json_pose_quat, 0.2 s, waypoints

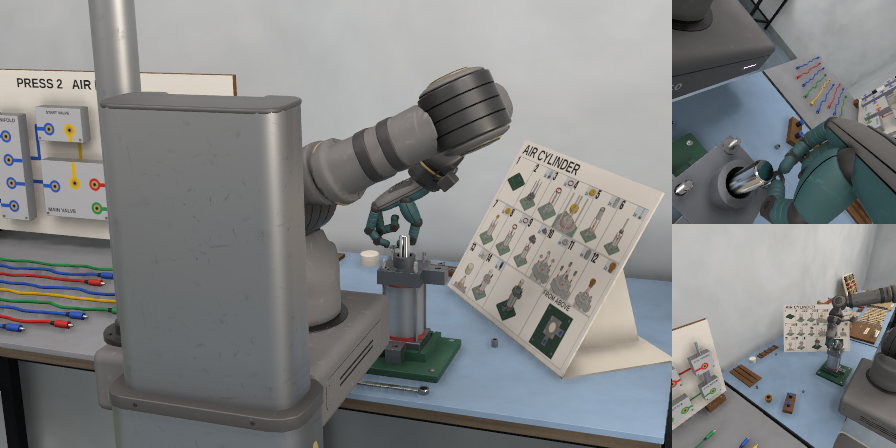R 319 -60 963, 0 0 -100, -7 100 0, 4, tips 14 27 91, 15 49 92, 6 38 54. Base. Camera -1058 -487 1414, 90 34 -27, 35 -94 -2
{"arm": {"position": [0.319, -0.060, 0.963], "rotation": [0.000, -0.037, 0.999, -0.002], "gripper": 0.004, "thumb": [0.014, 0.027, 0.091], "index": [0.015, 0.049, 0.092], "middle": [0.006, 0.038, 0.054]}, "base": [0.000, 0.000, 0.000]}

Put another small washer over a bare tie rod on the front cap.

{"arm": {"position": [0.320, -0.060, 0.962], "gripper": 0.000, "thumb": [0.015, 0.031, 0.089], "index": [0.016, 0.045, 0.090]}}
